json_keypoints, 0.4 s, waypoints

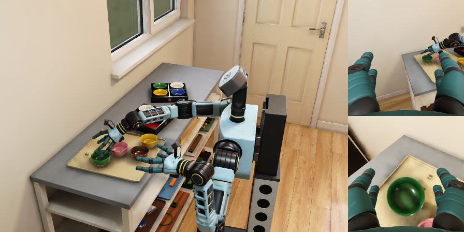R 705 84 926, 73 40 -55, 49 -87 0, 109, tips 18 -63 131, 19 63 131, -19 62 132, -19 -62 131. L 342 380 1130, 94 -32 -7, -33 -93 -14, 112, tips 19 66 131, 19 -66 131, -19 -66 131, -19 66 131. Base. Camera -5 1436 1928, 21 -85 -49, -97 -24 0
{"right": {"points": [617.9, 35.3, 992.0, 673.7, 140.4, 925.5, 736.7, 27.4, 925.7], "thumb": [18.5, -63.0, 131.2], "index": [18.6, 62.6, 131.0], "middle": [-18.6, 62.5, 131.5], "ring": [-18.6, -62.4, 131.5]}, "left": {"points": [228.8, 418.8, 1138.9, 320.6, 318.8, 1121.0, 363.7, 441.9, 1139.7], "thumb": [18.6, 66.1, 131.0], "index": [18.6, -66.2, 131.0], "middle": [-18.6, -66.2, 131.0], "ring": [-18.6, 66.2, 131.0]}, "base": [0.0, 0.0, 0.000]}

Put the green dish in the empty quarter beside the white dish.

{"right": {"points": [616.3, 35.1, 958.3, 672.5, 140.2, 892.5, 735.3, 27.6, 892.6], "index": [18.6, 62.4, 131.8], "middle": [-18.6, 62.4, 131.6]}, "left": {"points": [228.8, 418.6, 1138.9, 320.6, 318.7, 1120.9, 363.7, 441.7, 1139.8]}, "base": [0.2, 0.0, 0.000]}
